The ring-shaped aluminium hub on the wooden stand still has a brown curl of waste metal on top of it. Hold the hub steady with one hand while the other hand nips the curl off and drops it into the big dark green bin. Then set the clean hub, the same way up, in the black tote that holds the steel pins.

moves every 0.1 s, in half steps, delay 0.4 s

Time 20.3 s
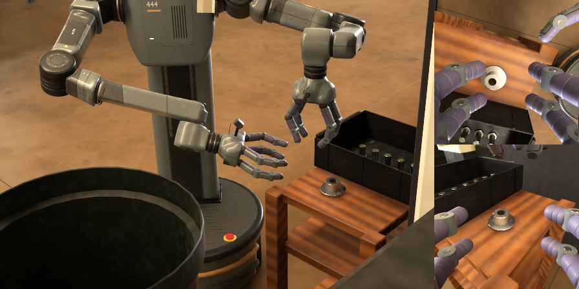C528 R536745680596526490489500401091t522445676i522555676m478554676r478446676e378687721 L560724672498600496416501554050t522535676i522465676m478465676r478534676e595683772

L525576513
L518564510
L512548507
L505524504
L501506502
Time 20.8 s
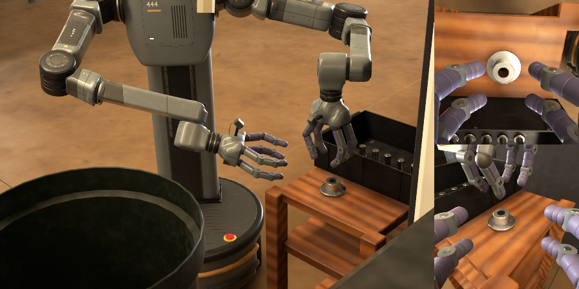C528 R536745680596526490489500401091t522445676i522555676m478554676r478446676e378687721 L572744678500600500430500572050t522535676i522465676m478465676r478534676e598679781

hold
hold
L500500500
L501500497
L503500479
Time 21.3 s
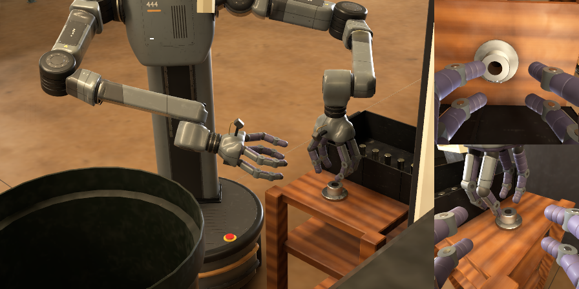C528 R536745680596526490489500401091t522445676i522555676m478554676r478446676e378687721 L575755680500600500430500572050t522535676i522465676m478465676r478534676e599679783

L507500460
L508504447
L509512444
L507524455
L503532472
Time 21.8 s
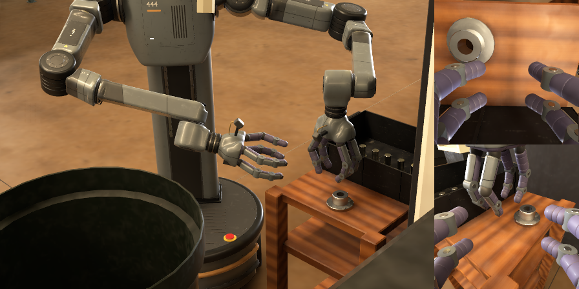C528 R536745680596526490489500401091t522445676i522555676m478554676r478446676e378687721 L575755679500600500430500572050t522535676i522465676m478465676r478534676e598681782

L501536487
L502534496
L500528500
L500520500
hold
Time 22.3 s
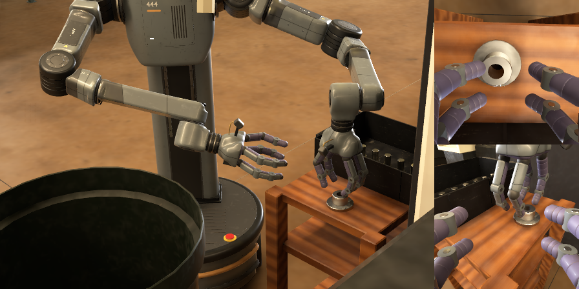C528 R536745680596526490489500401091t522445676i522555676m478554676r478446676e378687721 L577758666499600501430499572050t522535676i522465676m478465676r478534676e592690771

hold
L498498501
hold
L500500500t500496500i500504500m500505500r500496500
Lt500488500i500512500m500513500r500488500
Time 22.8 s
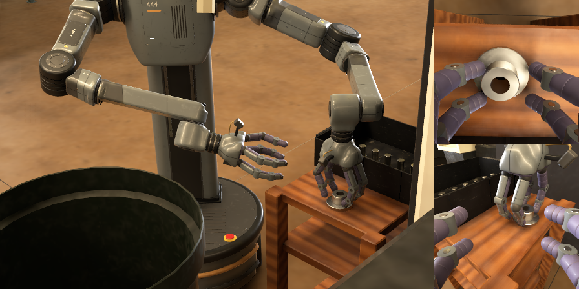C528 R536745680596526490489500401091t522445676i522555676m478554676r478446676e378687721 L577766665500600500430500572050t522535676i522465676m478465676r478534676e591692770

Lt500488500i500512500r500488500
Lt500488500i500498500m500513500r500488500
Lt500499500i500503499m500503499r500497499
Lt500493497i500515495m500511495r500489496
Lt500492496i500520494m500513494r500488494
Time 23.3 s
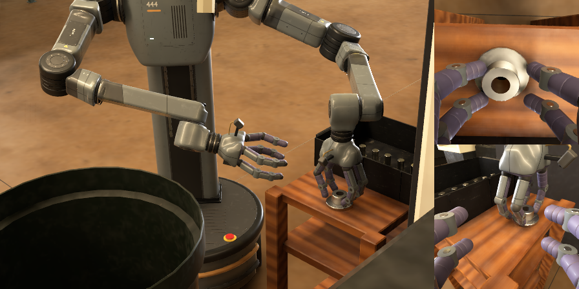C528 R536745680596526490489500401091t522445676i522555676m478554676r478446676e378687721 L577766665500600500430500572043t522530676i522468676m478470676r478530676e591692770

Lt500492496i500515495m500511495
L500494500t500490495i500512495m500511495r500489495
L500478500t500488495i500516494m500515494r500486494
L500456500t499487494i500518493m500516493r500484493
L501436502t499488495r500486494
